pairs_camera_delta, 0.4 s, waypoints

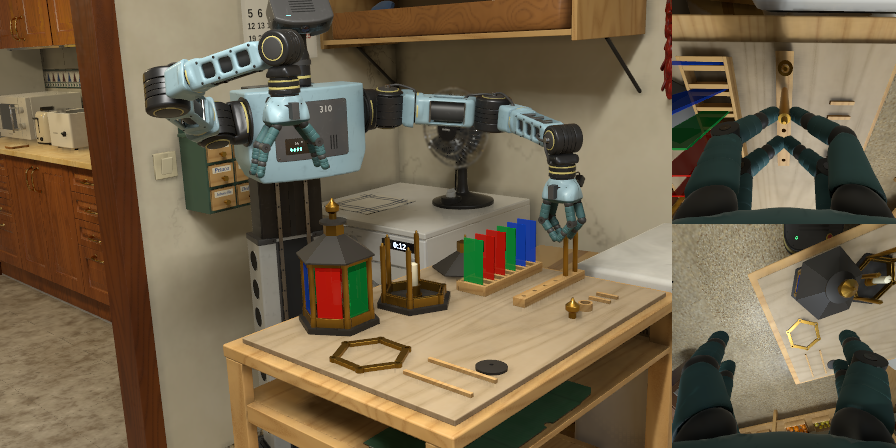R -89 -112 1497, 5 97 24, 91 -15 39, 112, tips 19 -66 131, 19 66 131, -19 66 131, -19 -66 131. L 519 24 1798, 6 97 24, 70 13 -70, 7, tips 19 12 130, 19 -11 131, -19 -6 130, -19 6 130. Base. Camera 616, -6 -97 -24

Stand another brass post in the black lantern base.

R: position x=+0 y=+0 z=+0 rotation rx=+0.1 ry=+0.0 rz=-0.1 | L: position x=-27 y=-49 z=-22 grip=-7 thumb thumb_x=+0 thumb_y=-10 thumb_z=-4 index index_x=+0 index_y=+16 index_z=-7 middle middle_x=+0 middle_y=+12 middle_z=-6 ring ring_x=+0 ring_y=-14 ring_z=-7 | base forward=+0 left=+0 turn_left=+0.0
